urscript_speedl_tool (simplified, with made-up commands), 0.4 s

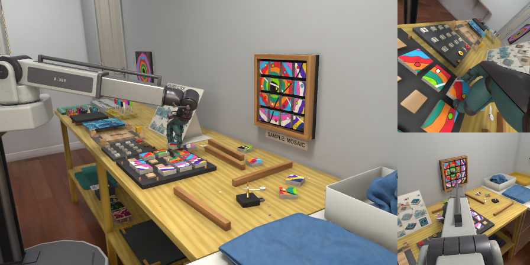R -122 430 1411, -1 100 0, -57 0 82, 47, tips 15 17 122, 23 80 124, 6 78 123, -8 28 64, -17 31 56. Base. Camera 1289, -1 26 96, 100 4 0

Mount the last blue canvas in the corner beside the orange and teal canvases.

speedl(in_tool([0.001, 0.003, 0.032, -0.01, -0.02, 0.06]), a=5)
rq_move(168)
set_thumb([0.000, 0.000, 0.000])
set_index([0.000, 0.000, 0.000])
set_middle([0.000, 0.000, 0.000])
set_ring([0.000, 0.000, 0.000])
set_little([0.000, 0.000, 0.000])
set_base([0.000, 0.000, 0.000])
